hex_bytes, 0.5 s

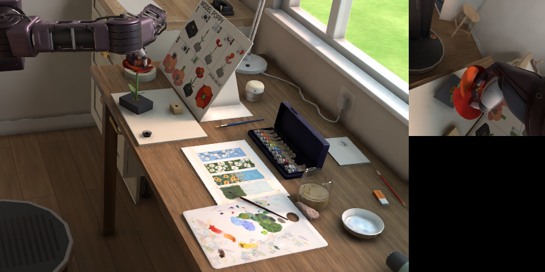R -125 845 1800, 21 98 -3, -71 17 68, 6, tips 14 25 91, 15 51 92, 6 36 57, -8 35 50, -18 34 45. Base. Camera 992, 5 51 86, 100 -10 0

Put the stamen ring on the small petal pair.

7FD7FD80C800800800D548007BA8017F385B8028008007E98018057EF800800800800800800
